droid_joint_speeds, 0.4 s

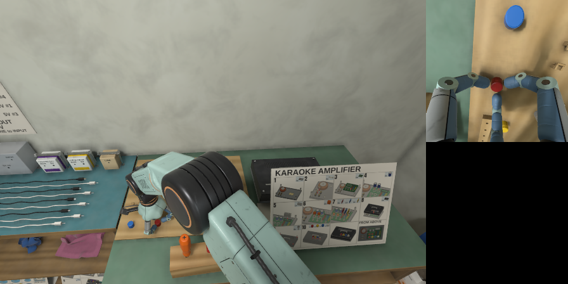R joints -41 58 72 -5 46 61, 448 411 20, -1 -1 -100, 96 -27 -1, 28, tips 0 -22 133, 19 11 133, -19 11 133. Torso joints 301. Base. Camera 55 209 762, 75 -1 -66, -2 -100 0

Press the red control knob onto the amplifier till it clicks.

[0.00, 0.00, 0.00, 0.00, 0.00, 0.00, 0.89, 0.000, 0.017, 0.000, -0.015, -0.009, 0.001, 0.015, -0.010, 0.000, 0.000, 0.000, 0.000, 0.000]
